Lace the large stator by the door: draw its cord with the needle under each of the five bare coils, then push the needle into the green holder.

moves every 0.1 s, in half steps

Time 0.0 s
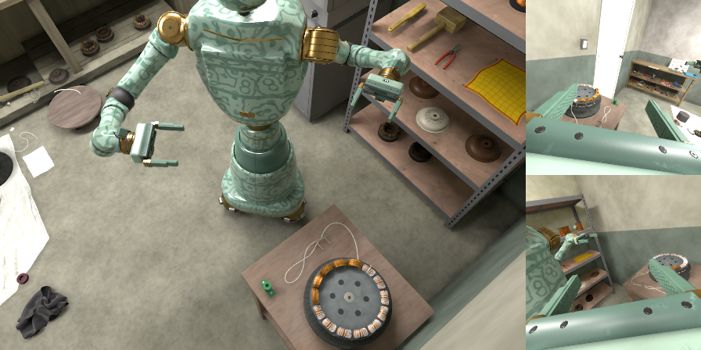C561 R426732407600507494494502400110e359758475 L566740436451507413413503549110e563775537

hold
B501500501
B504499503
B508498505
B513497507
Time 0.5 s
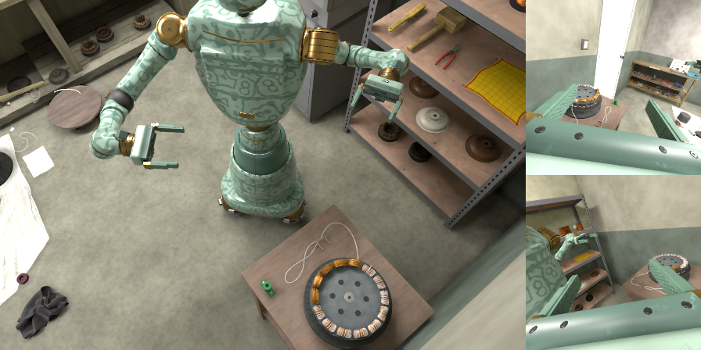C561 R427732406600507495495502400110e359758472 L566740436452507412412503548110e562775536

B517497510
B520496512
B523495514
B526495516
B529495518
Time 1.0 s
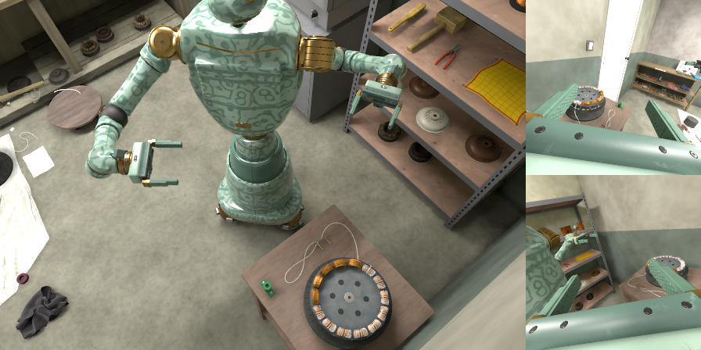C561 R428732391600507500500502400110e357758456 L565740429457507410410503543110e556775529

B531494519
B532494520
B534494521
B535493521
B535493522
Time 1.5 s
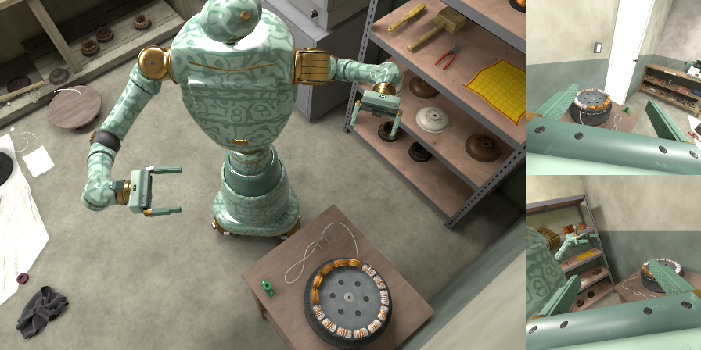C561 R430732372599507508507502400110e355758430 L565740419464507407407503537110e548775518

B535493522
B534494521
B533494520
B531494519
B529494518
